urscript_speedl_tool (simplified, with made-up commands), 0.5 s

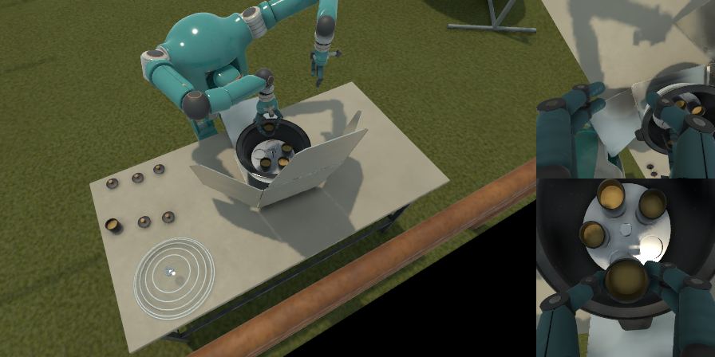R 2 973 854, 8 98 -21, -95 1 -32, 44, tips 0 -31 145, 12 31 147, -12 31 147. L 208 852 1029, 0 100 1, 5 1 -100, 51, tips 0 35 146, 12 -33 147, -12 -34 147. Base. Camera 1185, 0 85 52, 100 0 0

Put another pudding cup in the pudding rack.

right: speedl(in_tool([-0.021, -0.019, 0.084, -0.01, 0.00, -0.02]), a=5)
right: rq_move(195)
right: set_thumb([0.000, 0.000, 0.000])
right: set_index([0.000, 0.000, 0.000])
right: set_middle([0.000, 0.000, 0.000])
left: speedl(in_tool([0.000, 0.000, 0.000, 0.00, 0.00, 0.00]), a=5)
left: rq_move(151)
left: set_thumb([0.000, 0.000, 0.000])
left: set_index([0.000, 0.000, 0.000])
left: set_middle([0.000, 0.000, 0.000])
set_base([0.000, 0.000, 0.000])
